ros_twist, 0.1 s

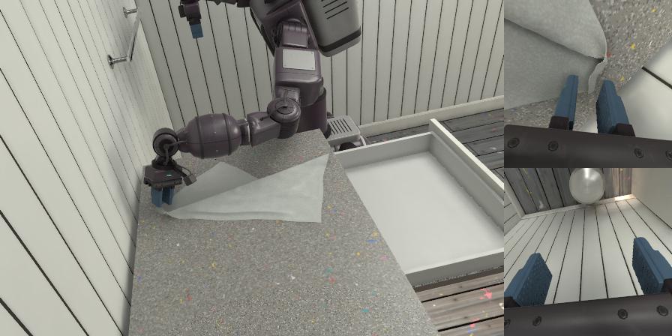R 454 67 1202, 0 0 -100, 0 100 0, 94. L 651 690 941, 31 29 -91, 74 52 42, 24. Camera 433 1620 1690, -5 -80 -60, -98 16 -14

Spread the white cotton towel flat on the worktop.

right_twist: {linear: {x: 0.000, y: 0.000, z: 0.000}, angular: {x: 0.00, y: 0.00, z: 0.00}}
right_gripper: {position: 0.094}
left_twist: {linear: {x: 0.006, y: -0.006, z: 0.002}, angular: {x: 0.27, y: -0.40, z: 0.36}}
left_gripper: {position: 0.024}
